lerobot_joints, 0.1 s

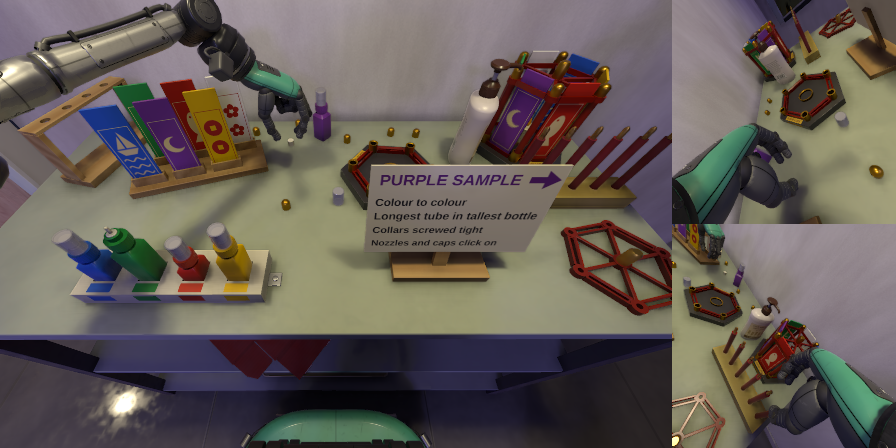R joints 79 65 -22 64 83 -98 -37, 539 -526 1049, -1 0 -100, 87 49 0, 38, tips 15 20 124, 23 73 125, 6 73 125, -10 40 66, -21 39 60. L joints 101 30 -90 59 115 -63 -46, 658 98 903, 0 0 -100, -34 94 0, 29, tips 15 -25 124, 24 -69 126, 6 -69 125, -10 -40 66, -22 -39 60. Torso joints 185. Base. Head 0 40. Camera 169 0 1222, 62 0 -79, 0 -100 0
{"right_j1.pos": 78.7, "right_j2.pos": 65.2, "right_j3.pos": -22.4, "right_j4.pos": 63.9, "right_j5.pos": 82.5, "right_j6.pos": -97.7, "right_j7.pos": -37.4, "right_grip.pos": 39, "right_thumb_x.pos": 15.3, "right_thumb_y.pos": 20.5, "right_thumb_z.pos": 124.3, "right_index_x.pos": 23.4, "right_index_y.pos": 73.3, "right_index_z.pos": 125.4, "right_middle_x.pos": 6.3, "right_middle_y.pos": 73.4, "right_middle_z.pos": 125.1, "right_ring_x.pos": -9.6, "right_ring_y.pos": 39.6, "right_ring_z.pos": 65.6, "right_little_x.pos": -21.4, "right_little_y.pos": 39.4, "right_little_z.pos": 59.7, "left_j1.pos": 101.4, "left_j2.pos": 29.5, "left_j3.pos": -89.6, "left_j4.pos": 59.4, "left_j5.pos": 115.4, "left_j6.pos": -62.6, "left_j7.pos": -46.4, "left_grip.pos": 30, "left_thumb_x.pos": 15.2, "left_thumb_y.pos": -24.7, "left_thumb_z.pos": 124.3, "left_index_x.pos": 23.6, "left_index_y.pos": -68.7, "left_index_z.pos": 125.5, "left_middle_x.pos": 6.1, "left_middle_y.pos": -68.7, "left_middle_z.pos": 125.4, "left_ring_x.pos": -9.7, "left_ring_y.pos": -40.5, "left_ring_z.pos": 65.8, "left_little_x.pos": -21.6, "left_little_y.pos": -39.3, "left_little_z.pos": 59.7, "t1.pos": 184.8, "forward.pos": 0.0, "left.pos": 0.0, "turn_left.pos": 0.0, "pan.pos": 0.0, "tilt.pos": 40.4}

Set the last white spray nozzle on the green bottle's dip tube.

{"right_j1.pos": 79.0, "right_j2.pos": 65.2, "right_j3.pos": -22.4, "right_j4.pos": 63.8, "right_j5.pos": 82.5, "right_j6.pos": -97.9, "right_j7.pos": -37.4, "right_grip.pos": 40, "right_thumb_x.pos": 15.3, "right_thumb_y.pos": 20.1, "right_thumb_z.pos": 123.9, "right_index_x.pos": 23.5, "right_index_y.pos": 73.6, "right_index_z.pos": 125.1, "right_middle_x.pos": 6.1, "right_middle_y.pos": 73.0, "right_middle_z.pos": 125.0, "right_ring_x.pos": -9.7, "right_ring_y.pos": 39.5, "right_ring_z.pos": 65.7, "right_little_x.pos": -21.1, "right_little_y.pos": 39.5, "right_little_z.pos": 59.0, "left_j1.pos": 103.3, "left_j2.pos": 29.3, "left_j3.pos": -94.1, "left_j4.pos": 59.7, "left_j5.pos": 114.0, "left_j6.pos": -56.6, "left_j7.pos": -37.1, "left_grip.pos": 31, "left_thumb_x.pos": 15.4, "left_thumb_y.pos": -24.8, "left_thumb_z.pos": 124.9, "left_index_x.pos": 24.1, "left_index_y.pos": -68.4, "left_index_z.pos": 125.6, "left_middle_x.pos": 6.1, "left_middle_y.pos": -68.7, "left_middle_z.pos": 126.0, "left_ring_x.pos": -9.7, "left_ring_y.pos": -40.5, "left_ring_z.pos": 65.9, "left_little_x.pos": -21.4, "left_little_y.pos": -39.3, "left_little_z.pos": 59.8, "t1.pos": 183.7, "forward.pos": 0.0, "left.pos": -0.1, "turn_left.pos": 0.0, "pan.pos": 0.0, "tilt.pos": 40.4}
